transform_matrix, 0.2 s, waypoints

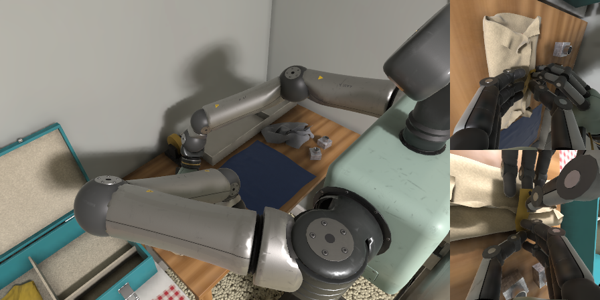R 536 171 32, -28 51 -82, 1 85 52, 0, tips 0 -5 144, 23 2 146, 0 8 148, -23 1 146. L 469 172 56, 61 0 -79, 79 -5 61, 3, tips 0 15 146, 23 -9 147, 0 -6 144, -23 -8 147. Base. Camera -5 495 886, 53 -50 -69, -70 -71 -3
right matrix: -0.960 0.012 -0.280 0.536 -0.137 0.852 0.506 0.171 0.244 0.524 -0.816 0.032; gripper: 0.000; thumb: 0.000 -0.005 0.144; index: 0.023 0.002 0.146; middle: 0.000 0.008 0.148; ring: -0.023 0.001 0.146
left matrix: 0.040 0.790 0.612 0.469 0.999 -0.050 -0.001 0.172 0.030 0.611 -0.791 0.056; gripper: 0.003; thumb: 0.000 0.015 0.146; index: 0.023 -0.009 0.147; middle: 0.000 -0.006 0.144; ring: -0.023 -0.008 0.147
base: 0.000 0.000 0.000

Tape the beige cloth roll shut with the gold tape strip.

right matrix: -0.961 0.012 -0.275 0.536 -0.134 0.854 0.503 0.170 0.241 0.520 -0.819 0.029; thumb: 0.000 -0.002 0.143; index: 0.023 0.000 0.146; middle: 0.000 0.002 0.145
left matrix: 0.043 0.838 0.544 0.455 0.999 -0.051 0.000 0.174 0.027 0.543 -0.839 0.057; gripper: 0.013; thumb: 0.000 0.016 0.145; index: 0.023 -0.014 0.147; middle: 0.000 -0.015 0.146; ring: -0.023 -0.014 0.147
base: 0.001 0.000 0.000
